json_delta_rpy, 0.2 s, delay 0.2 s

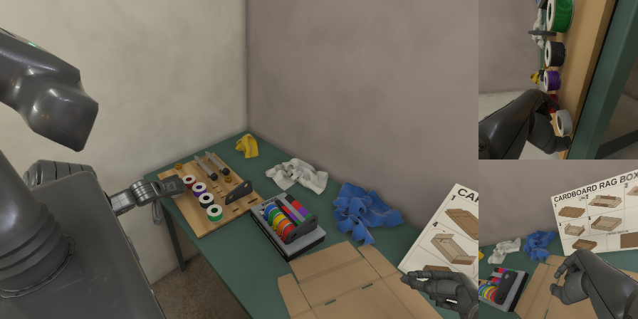R 518 -236 210, -5 78 -62, 95 -14 -26, 3, tips 15 33 124, 16 60 125, 6 44 74, -10 40 66, -21 39 60. L 299 522 35, 16 69 -71, -97 23 0, 37, tips 15 -11 125, 15 -83 126, 7 -43 74, -9 -40 66, -21 -39 60. Base. Camera 71 -235 741, 48 64 -60, 79 -61 -3

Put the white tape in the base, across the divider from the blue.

{"left": {"position": {"x": 0.2, "y": -0.3, "z": -0.5}, "grip": 0.34, "thumb": {"thumb_x": -0.1, "thumb_y": -5.3, "thumb_z": 0.0}, "index": {"index_x": 0.0, "index_y": 4.2, "index_z": 0.0}}}
